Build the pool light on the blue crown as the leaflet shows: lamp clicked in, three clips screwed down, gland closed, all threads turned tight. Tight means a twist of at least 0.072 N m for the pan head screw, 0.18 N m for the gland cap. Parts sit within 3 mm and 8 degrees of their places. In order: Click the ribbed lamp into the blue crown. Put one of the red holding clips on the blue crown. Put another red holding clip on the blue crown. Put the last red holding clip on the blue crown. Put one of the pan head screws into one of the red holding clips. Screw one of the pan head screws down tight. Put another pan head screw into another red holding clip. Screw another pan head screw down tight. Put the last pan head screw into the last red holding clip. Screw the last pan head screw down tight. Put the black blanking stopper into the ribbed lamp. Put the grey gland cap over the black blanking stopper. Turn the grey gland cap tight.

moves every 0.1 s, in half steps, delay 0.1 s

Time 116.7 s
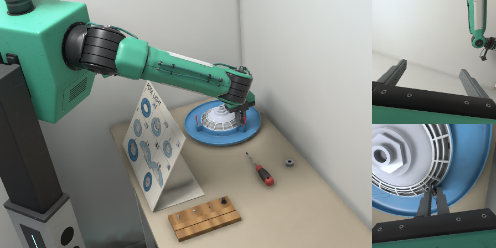C535 R523794648500600500592500540018e513697566 L428699649595473513527596502110e300748597

R498496496500404500500e505488503
R498496496500388500500
R497496498500392500500
R497498498500430500500
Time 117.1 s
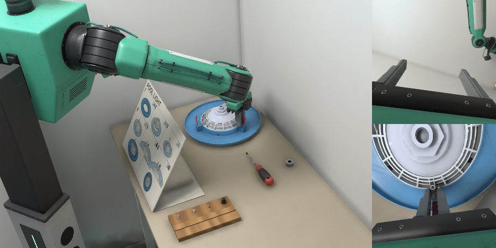C535 R523794648500600500553500585013e514695566 L428699649595473513527596502110e300748597

R497498498
hold
hold
R497498500500514500495
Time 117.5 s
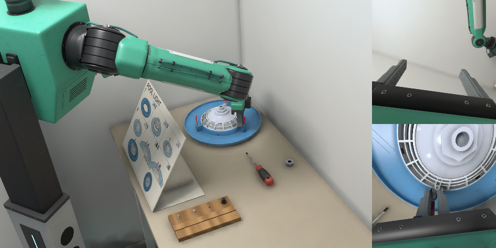C535 R523794648500600500524500597013e514695566 L428699649595473513527596502110e300748597

R497498500500532500500e500500507
R497498500500564500500
R499498502500594500497
R499498502500610500500
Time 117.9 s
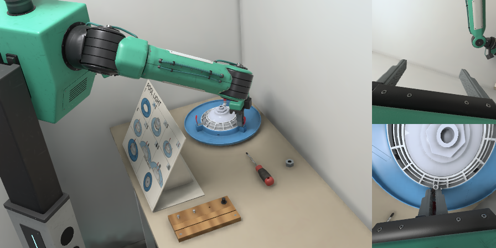C535 R523794648500600500547500588008e514695566 L428699649595473513527596502110e300748597

R499498502500604500500e493510503
R499498502500566500500
R497498500501526498500
hold
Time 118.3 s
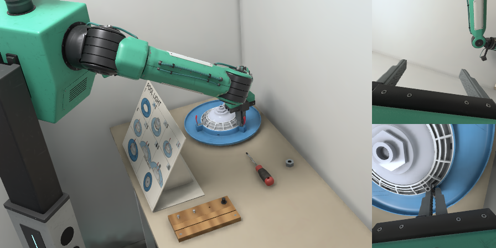C535 R523794648499600500592501540007e513697566 L428699648595473513527596502110e300748597

R498498499500500500500
hold
R497498500500498500506
R497498500500490500500
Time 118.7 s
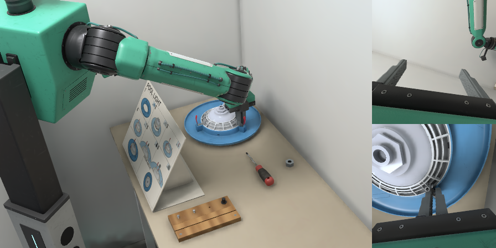C535 R523794648500600500592500538007e513697566 L428699649595473513527596502110e300748597

R497498498500474500500
R497496498500438500500
R495496497500404500500e505488506
R495496497500388500500
